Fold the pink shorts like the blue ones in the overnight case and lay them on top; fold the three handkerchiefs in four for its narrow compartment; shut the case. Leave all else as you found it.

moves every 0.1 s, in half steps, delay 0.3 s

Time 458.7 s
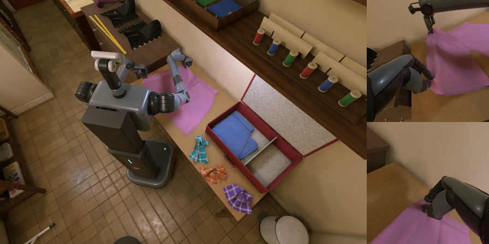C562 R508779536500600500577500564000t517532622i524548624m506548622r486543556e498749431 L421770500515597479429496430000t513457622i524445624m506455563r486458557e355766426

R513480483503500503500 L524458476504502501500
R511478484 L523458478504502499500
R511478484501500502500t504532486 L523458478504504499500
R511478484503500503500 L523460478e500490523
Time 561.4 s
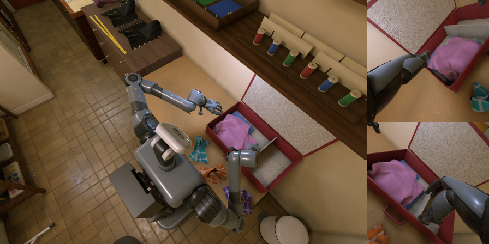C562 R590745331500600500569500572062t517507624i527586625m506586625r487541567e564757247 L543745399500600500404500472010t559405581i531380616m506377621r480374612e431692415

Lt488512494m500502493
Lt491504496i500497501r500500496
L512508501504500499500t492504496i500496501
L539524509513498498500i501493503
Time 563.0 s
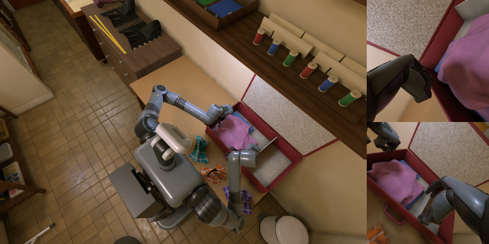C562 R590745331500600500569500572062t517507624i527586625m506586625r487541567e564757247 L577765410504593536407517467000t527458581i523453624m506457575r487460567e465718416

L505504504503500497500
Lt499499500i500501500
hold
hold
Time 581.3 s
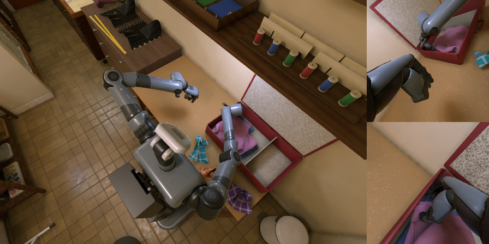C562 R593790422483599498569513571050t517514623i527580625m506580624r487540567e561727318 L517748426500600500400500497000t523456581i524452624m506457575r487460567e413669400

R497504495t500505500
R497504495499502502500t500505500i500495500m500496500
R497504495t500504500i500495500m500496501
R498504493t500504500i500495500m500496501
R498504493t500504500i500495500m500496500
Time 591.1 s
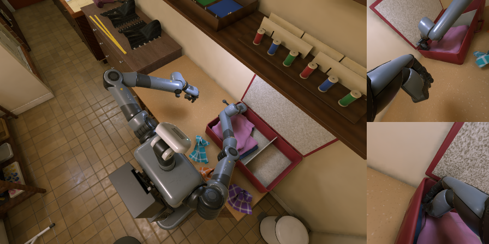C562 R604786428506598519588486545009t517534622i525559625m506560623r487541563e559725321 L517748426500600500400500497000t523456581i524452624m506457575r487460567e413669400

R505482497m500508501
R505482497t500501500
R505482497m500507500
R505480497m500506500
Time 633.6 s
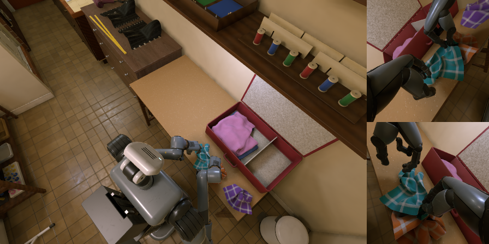C562 R546787325500600500532500595000t516536623i524549624m506548623r486543556e525762216 L518784348500600500403500475034t517479624i526428625m506428625r487460567e410767340

R503486505500502500500 L491490518500502500500
R505472512500506500500 L480482534500504500500
R506466516500506500500 L475478543
R506466516500506500500 L473478544500502500500
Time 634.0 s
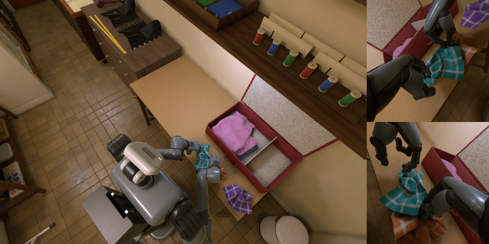C562 R546787325500600500532500595000t516536623i524549624m506548623r486543556e525762217 L518784348500600500403500475034t517479624i526428625m506428625r487460567e410767340

R506468514500506500500 L476478541500502500500
R507468512498508499500 L476478539499502502500
R507468512500508500500 L476480541499504502500
R504468514500506500500 L478478541
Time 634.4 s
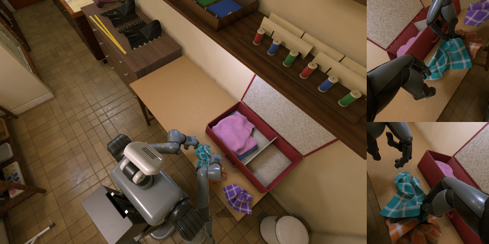C562 R547781328500600500536500593000t516536623i524549624m506548623r486543556e527763222 L513779356500600500403500477034t517479624i526428625m506428625r487460567e406765344

R504468514500506500500 L475478543500502500500
R504466514500506500500 L476478541500502500500
R506468514500506500500 L476480541500502500500
R506468514500508500500 L476480541500502500500
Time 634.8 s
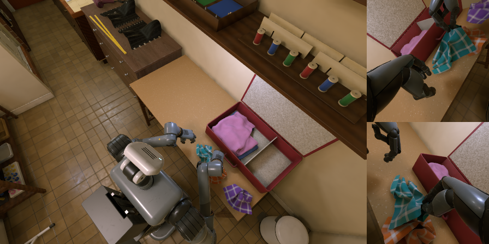C562 R548774331500600500541500591000t516536623i524549624m506548623r486543556e530764229 L508775365500600500402500479034t517479624i526428625m506428625r487460567e402762348

R506468514500508500500 L475480543500502500500
R504470514500506500500 L476480539500502500500
R502482509 L485488523
hold
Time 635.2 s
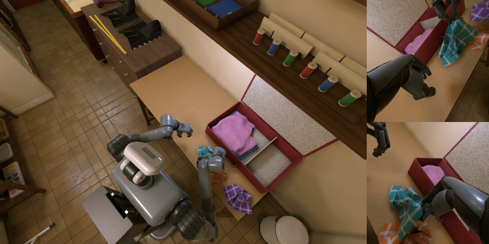C562 R550767334500600500546500589000t516536623i524549624m506548623r486543556e533765236 L502770374500600500402500481034t517479624i526428625m506428625r487460567e399760351

L500498500
R501500498
hold
hold
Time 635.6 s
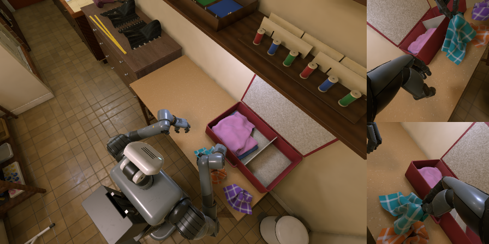C562 R550762336500600500548500587000t516536623i524549624m506548623r486543556e535765241 L498767379500600500402500482034t517479624i526428625m506428625r487460567e397759352

hold
hold
hold
hold
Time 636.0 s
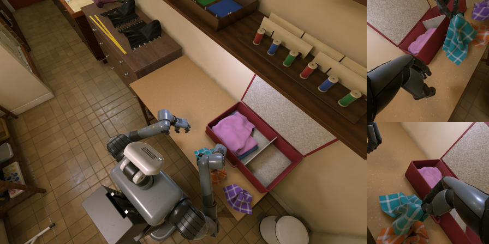C562 R550762336500600500548500588000t516536623i524549624m506548623r486543556e535765241 L499767379500600500402500482034t517479624i526428625m506428625r487460567e398758352

B500500501
B502500510
B505500525
R499500504 L498502501 B509500542
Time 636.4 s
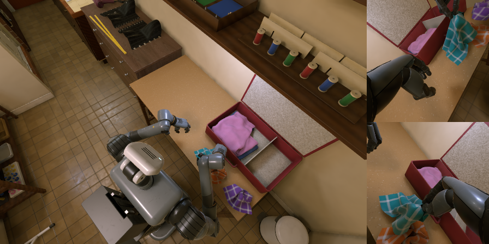C562 R550762336500600500548500588000t516536623i524549624m506548623r486543556e535765241 L499767379500600500402500482034t517479624i526428625m506428625r487460567e398758352

L497502503 B512501555
B513501564
B514501567
L498498499 B515501567
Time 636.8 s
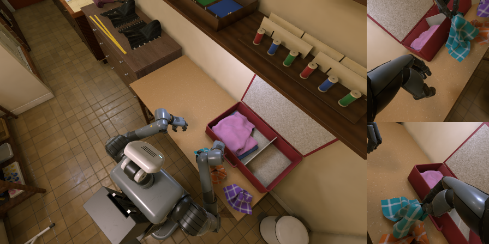C562 R547762343500600500542500591000t516536623i524549624m506548623r486543556e538765248 L493767383500600500403500475034t517479624i526428625m506428625r487460567e394758350

B514501566
B512501560
B511501550
L501500498 B508500538
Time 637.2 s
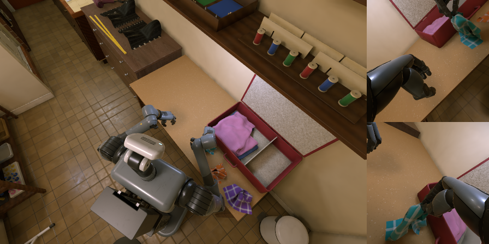C562 R534762366500600500523500597000t516536623i524549624m506548623r486543556e545765271 L473767394500600500410500456034t517479624i526428625m506428625r487460567e383758340

L502500499 B505500524
hold
R503498497 L502498499
hold
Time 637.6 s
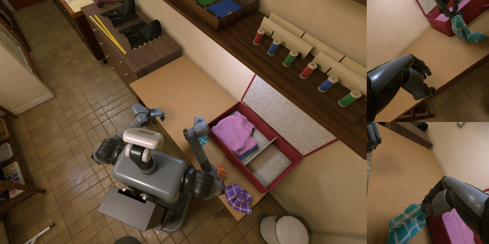C562 R521762382500600500507500600000t516536623i524549624m506548623r486543556e547765289 L456767400500600500419500442034t517479624i526428625m506428625r487460567e376758332

hold
hold
hold
hold
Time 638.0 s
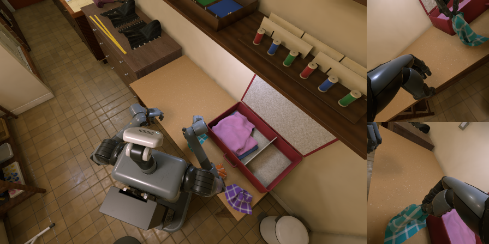C562 R520762383500600500506500600000t516536623i524549624m506548623r486543556e547765291 L455767400500600500419500441034t517479624i526428625m506428625r487460567e376758331

hold
hold
hold
hold
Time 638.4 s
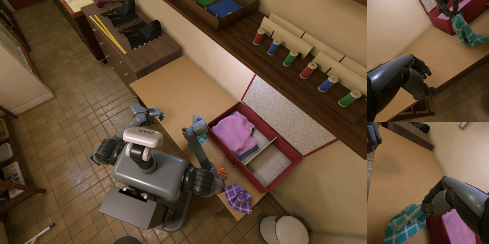C562 R520762383500600500506500600000t516536623i524549624m506548623r486543556e547765291 L455767400500600500419500441034t517479624i526428625m506428625r487460567e376758331

hold
hold
hold
R497482516500504500500 L495504517493502496500t500502500i500498500m500498500
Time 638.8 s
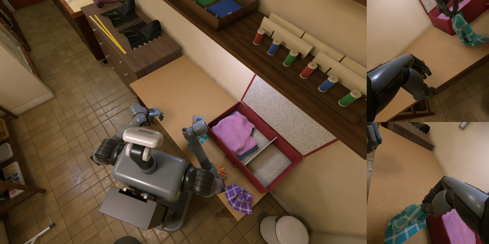C562 R520762383500600500506500600000t516536623i524549624m506548623r486543556e547765291 L455767400500600500419500441034t517479624i526428625m506428625r487460567e376758331

R495464532500506500500 L491508537486506492500t500508500i501492500m500492500
R492458541500508500500 L488510547484506491500
R492460541500508500500 L487508544484506491500
R496458536500508500500 L490506541484506489500
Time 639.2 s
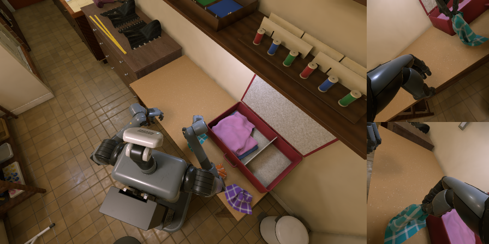C562 R520761384500600500507500600000t516536623i524549624m506548623r486543556e547765293 L454767401501600498419500441035t517479624i526428625m506427625r487460567e376758332

R496456534500508500500 L490506541484506489500
R496458536500508500500 L490508543484506489500
R495460538500506500500 L487508544484506491500
R493460538500506500500 L487508544484506491500
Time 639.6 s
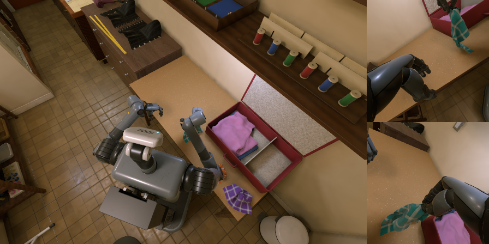C562 R519752393500600500513500599000t516536623i524549624m506548623r486543556e545762308 L452769410508599485416499446050t517486624i527420625m506420625r487460567e378758339

R493458538501508498500 L488508542486506490500
R493458538501508498500e499466554 L488508540486506490500
R494462536502506501500e516460546 L489508538486506492500
R496476522502504501500e517472526 L493504525491504495500
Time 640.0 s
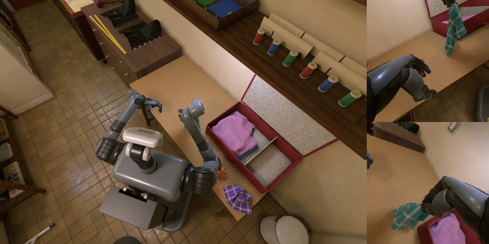C562 R518743401500600500518500598000t516536623i524549624m506548623r486543556e543757321 L450771419515595472413499451050t517486624i527420625m506420625r487460567e381756348

hold
hold
hold
hold
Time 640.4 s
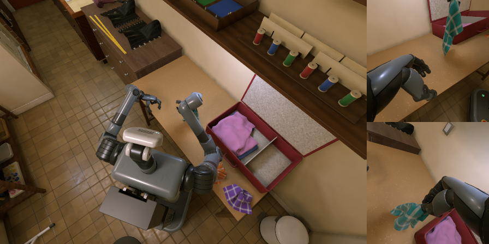C562 R516735409500600500523500597000t516536623i524549624m506548623r486543556e545750330 L448773426519590462410500455050t517486624i527420625m506420625r487460567e384754355

hold
hold
hold
hold
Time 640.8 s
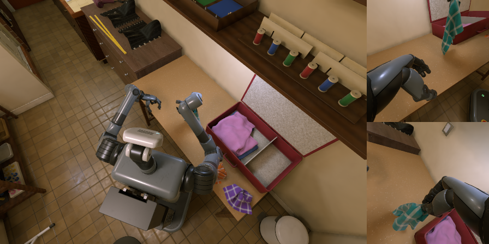C562 R516735408500600501523499597000t516536623i524549624m506548623r486543556e545750330 L448772426519591462411500455050t517486624i527420625m506420625r487460567e384754355

hold
hold
R502500499
hold
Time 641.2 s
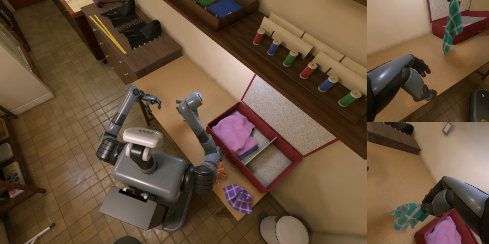C562 R516735408500600501523499597000t516536623i524549624m506548623r486543556e545750330 L448772426519591462411500455050t517486624i527420625m506420625r487460567e384754355

hold
hold
hold
hold
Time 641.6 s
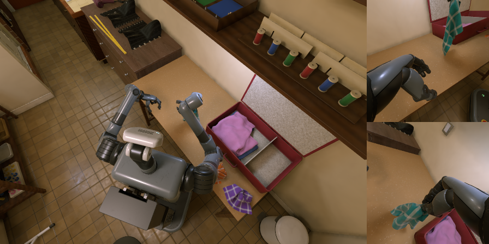C562 R517735408500600501523499597000t516536623i524549624m506548623r486543556e545750330 L448773426519591462411500455050t517486624i527420625m506420625r487460567e384754355

hold
hold
hold
hold
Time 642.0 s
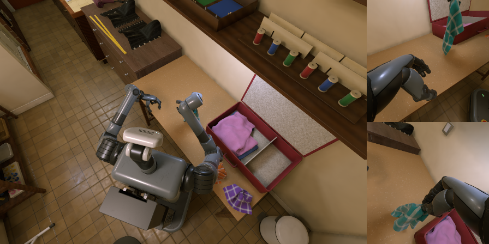C562 R517735408500600501523499597000t516536623i524549624m506548623r486543556e545750330 L448773426519591462411500455050t517486624i527420625m506420625r487460567e384754355

hold
hold
hold
hold
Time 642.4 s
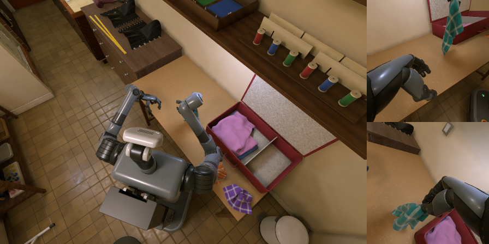C562 R517735408500600501523499597000t516536623i524549624m506548623r486543556e545750330 L448772426519591462411500455050t517486624i527420625m506420625r487460567e384754355

hold
hold
hold
hold
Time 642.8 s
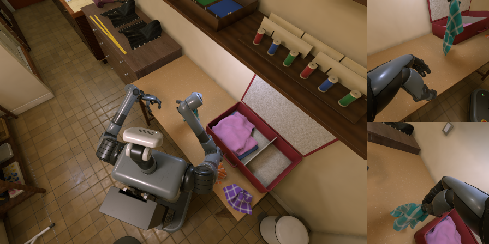C562 R517735408500600501523499597000t516536623i524549624m506548623r486543556e545750330 L448772426519591462411500455050t517486624i527420625m506420625r487460567e384754355

hold
hold
hold
hold
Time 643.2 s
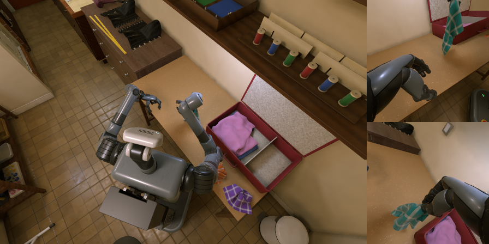C562 R517735408500600501523499597000t516536623i524549624m506548623r486543556e545750330 L448772426519591462411500455050t517486624i527420625m506420625r487460567e384754355

hold
hold
hold
hold
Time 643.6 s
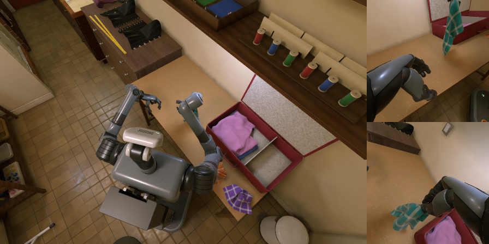C562 R517735408500600501523499597000t516536623i524549624m506548623r486543556e545750330 L448772426519591462411500455050t517486624i527420625m506420625r487460567e384754355

hold
R506502487498504499500 L484490497505500504500
R510504472498506499500 L466480494513500506500
R513504464500506500500 L459474492517500507500
R514504465500506500500 L459474492515500506500
R514506467500506500500 L460476495514500508500
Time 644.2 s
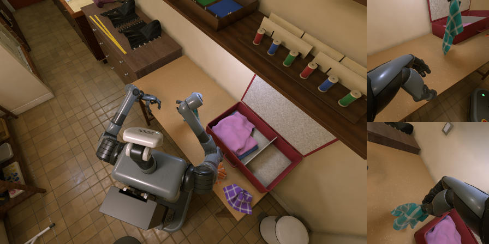C562 R517735407500600500524500597000t516536623i524549624m506548623r486543556e545750330 L447772426518591464411500455050t517486624i527420625m506420625r487460567e383753355

R513508468498506501500e528502477 L460478495514502508500
R513506468498506499500e550488477 L460478495514502508500
R513506470498504499500e552484478 L460476495514500508500
R504508485m500485491e531492486 L464478496511502505500
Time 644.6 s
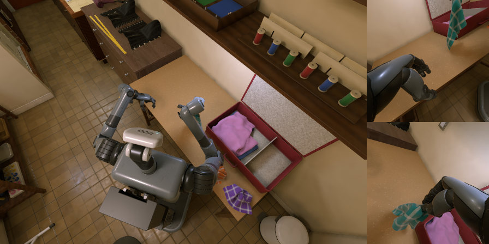C562 R520736400500600500528500596000t516536623i524549624m506548623r486543556e546753324 L437767425513596475411500455050t517486624i527420625m506420625r487460567e377752350

R498510501 L470480497509504505500
R495514511500502500500 L473482500507504504500
R495514511 L473482500508506502500
R495514509 L473482498508506502500
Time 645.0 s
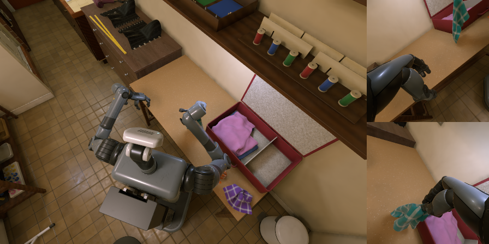C562 R522738394500600499531501595000t516536623i524549624m506548623r486543556e556751320 L429762424507599486410500456050t517486624i527420625m506420625r487460567e372750347

R494514507 L473482498507504504500
R494514507 L473482498509504505500
R495514509 L471480500509506505500
R495514511 L471482500507506504500
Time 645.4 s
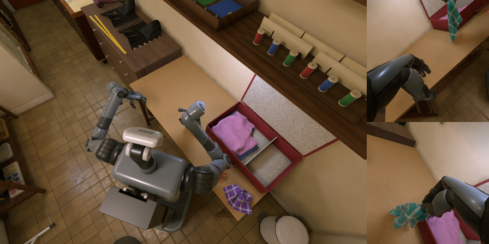C562 R521741396500600499532501595000t516536623i524549624m506548623r486543556e555752320 L422758424505600492409501459050t517486624i527420625m506420625r487460567e369749345

R495516511 L475484499507504504500
R494520515500498500500 L486490498
R489524522 L496496499
R488526526500498500500
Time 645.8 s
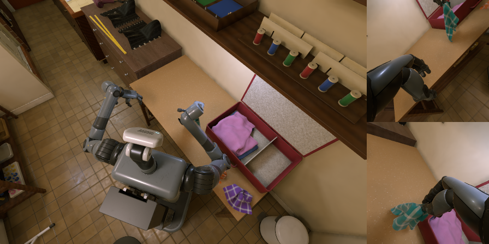C562 R520744398500600499532501595000t516536623i524549624m506548623r486543556e555752319 L416754424501600498407500462050t517486624i527420625m506420625r487460567e366747344

R490526526502496501500
R490526526502496501500
R489526524
R488526526500498500500
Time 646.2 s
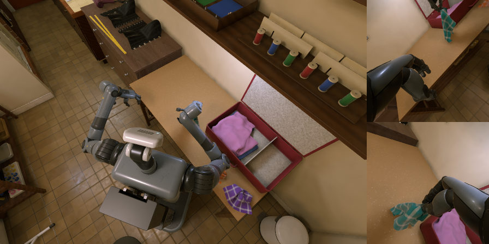C562 R518749403500600499531501595000t516536623i524549624m506548623r486543556e554752320 L414752424500600500407500463050t517486624i527420625m506420625r487460567e366746343

R488526526500496500500
R490526526
R490526526502498501500
R489526524502498501500
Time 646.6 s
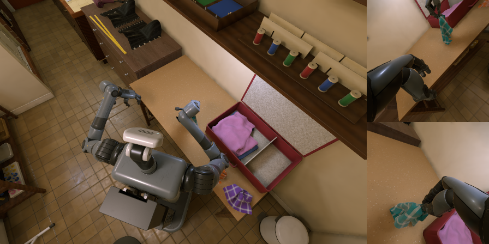C562 R515755408500600499529501596000t516536623i524549624m506548623r486543556e552753321 L414752424500600500407500463050t517486624i527420625m506420625r487460567e366746344

R489526524500496500500
R488526526
R490528526
R490526526502498501500
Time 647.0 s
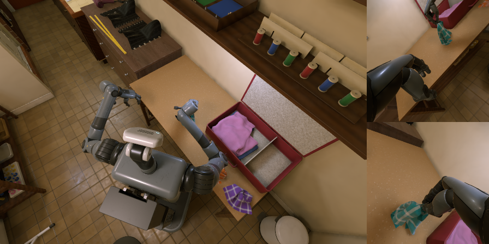C562 R513761414500600499526500596000t516536623i524549624m506548623r486543556e551752322 L414753424500600500407500463050t517486624i527420625m506420625r487460567e366746344

R488526526502496501500
R488526526500496500500
R488526526500496500500
R488524526502496501500
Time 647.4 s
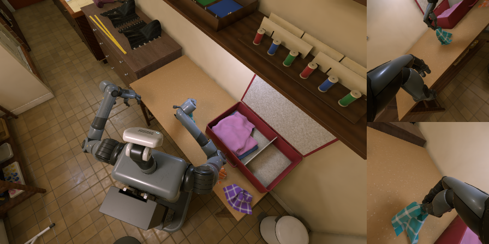C562 R511767420500600499525501597000t516536623i524549624m506548623r486543556e549752325 L414753424500600500407500463050t517486624i527420625m506420625r487460567e366746344

R488524528502496501500
R488524528500496500500
R488524526500496500500
R488524526501496502500
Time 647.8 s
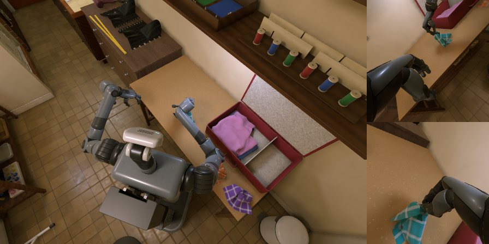C562 R508773426500600499521501598000t516536623i524549624m506548623r486543556e546751327 L414753424500600500407500463050t517486624i527420625m506420625r487460567e366746344

R488526528501496502500
R490524528500496500500
R488524528501496498500
R488524526502496501500
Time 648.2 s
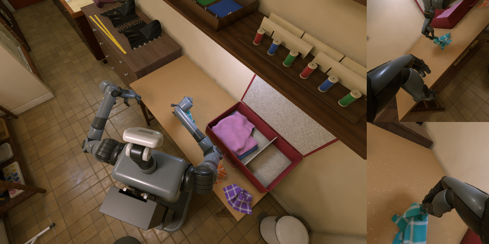C562 R505779432500600499518501598000t516536623i524549624m506548623r486543556e543750331 L414753424500600500407500463050t517486624i527420625m506420625r487460567e366746344

R488524526502496501500e491488516
R488526526500496500500e498480522
R488526526500496500500e499476525
R490524528502496501500e491480522
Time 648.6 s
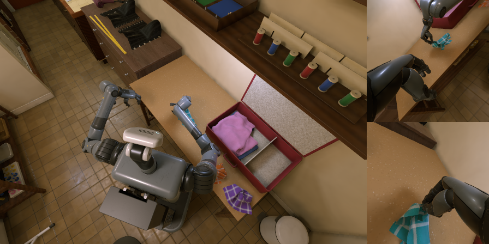C562 R503784438500600499515501599000t516536623i524549624m506548623r486543556e540748334 L414753424500600500407500463050t517486624i527420625m506420625r487460567e366746344

R490522526502496501500
R494514515
hold
hold
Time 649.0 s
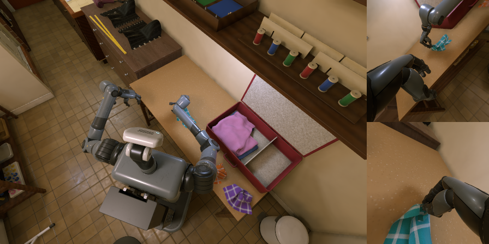C562 R500790444500600499512501599000t516536623i524549624m506548623r486543556e538744339 L414752424500600500407500463050t517486624i527420625m506420625r487460567e366746344

R501498498
hold
hold
R500502500t504530486i499485493m500489493r500500501
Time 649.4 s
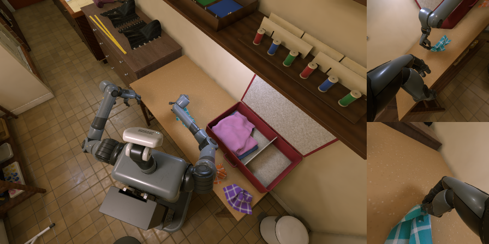C562 R499792446500600500511500599000t516536623i524549624m506548623r486543556e537743341 L414753424500600500407500463050t517486624i527420625m506420625r487460567e366746344

Rt502513495i500503500m500502498r500499504
R500502500t501493500i502518502m500516501r500498508
R499502502t501485501i502519501m500520501r500500507
Rt500481501i502519499m500521501r500499506
R500502500t500489501i501510499m500511501
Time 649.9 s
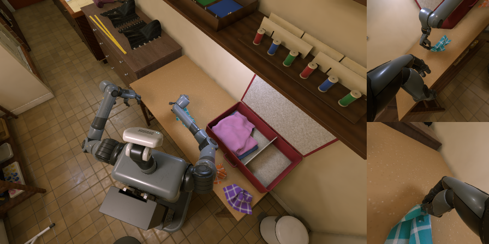C562 R499792446500600500511500599000t516536623i524550625m506549623r487542558e537743340 L414753424500600500407500463050t517486624i527420625m506420625r487460567e366746344

R500502500
R500502500i500501500
R499498502t500501500
R499494502m500499500
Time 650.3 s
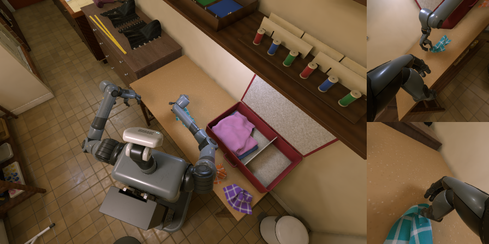C562 R499792446500600500511500599034t517522624i526571625m506572624r487541566e536743341 L414753424500600500407500463050t517486624i527420625m506420625r487460567e366746344

R499490502
R500490500
R502490501
R502490501
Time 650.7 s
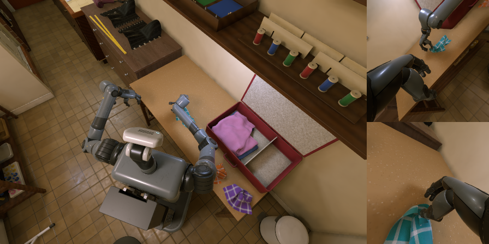C562 R499792447500600500511500599035t517521624i526572625m506572625r487540566e536743341 L414753424500600500407500463050t517486624i527420625m506420625r487460567e366746344

R502482499
R502474494
R502472492e518490503
R502472492e520488504 Le506506502
